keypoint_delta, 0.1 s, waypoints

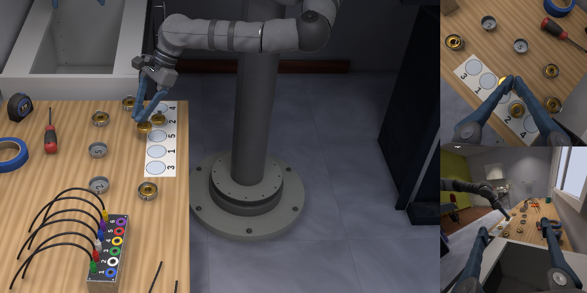R -395 759 1465, 39 7 -92, -91 -10 -40, 124. L -185 910 1110, -40 86 -31, -62 0 79, 1. Camera 983, 2 67 74, 100 -4 0

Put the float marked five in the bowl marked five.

R500500500 L410497445490500517480500521
